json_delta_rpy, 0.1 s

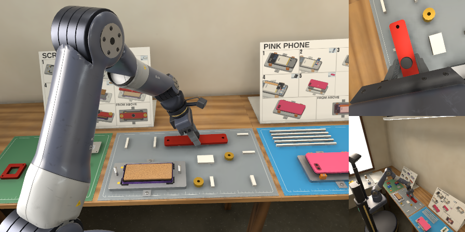R 420 -381 25, -8 -42 -91, -98 18 1, 43. Base. Camera -196 -207 596, 79 -13 -60, -20 -98 -4

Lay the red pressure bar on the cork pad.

{"arm": {"position": {"x": -0.4, "y": 0.0, "z": 15.8}, "rotation": {"roll": 0.1, "pitch": 0.1, "yaw": 0.0}, "grip": 0.30}}
